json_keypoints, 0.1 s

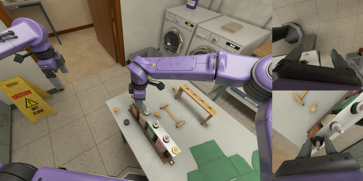R 451 39 157, -1 0 -100, -99 -13 1, 44. L 465 402 256, 0 0 -100, 95 31 0, 93. Base. Camera 125 10 649, 62 8 -78, 13 -99 0
{"right": {"points": [451.7, 39.6, 276.6, 482.5, 43.6, 156.4, 419.6, 35.4, 156.8]}, "left": {"points": [465.2, 401.4, 375.8, 518.8, 419.5, 255.7, 411.1, 384.0, 255.9]}, "base": [0.0, 0.0, 0.000]}

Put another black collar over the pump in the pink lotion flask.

{"right": {"points": [450.2, 39.5, 295.0, 481.6, 43.6, 175.0, 418.6, 35.5, 175.1]}, "left": {"points": [465.1, 401.2, 375.9, 518.6, 419.4, 255.8, 411.0, 383.8, 256.0]}, "base": [-0.2, 0.0, 0.000]}
